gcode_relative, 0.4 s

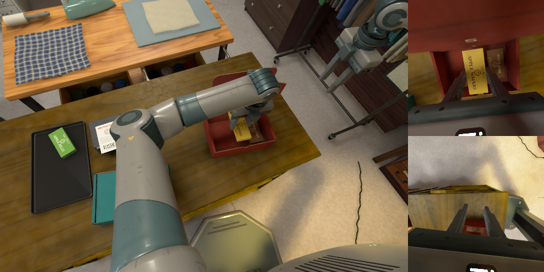R 568 -329 241, 0 0 -100, -100 -1 0, 44. L 537 -37 100, 9 -1 -100, 1 -100 1, 54. Base. Camera 215 211 781, 40 -14 -91, -21 -98 5

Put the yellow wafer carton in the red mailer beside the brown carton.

T2 G91 G1 X0.0 Y-1.7 Z-57.7 A0.3 B-0.3 C0.0 S52.0
